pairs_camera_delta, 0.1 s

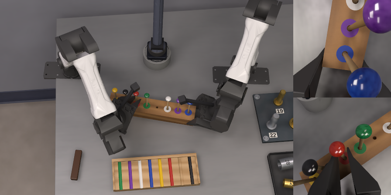R -34 7 1611, 43 -21 88, 81 52 -27, 18. L 148 60 1635, -38 35 86, 19 -88 44, 56. Camera 1488, 0 -48 -88

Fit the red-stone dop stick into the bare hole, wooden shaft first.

R: position x=+1 y=-1 z=+1 | L: position x=+0 y=+0 z=+0 grip=-10
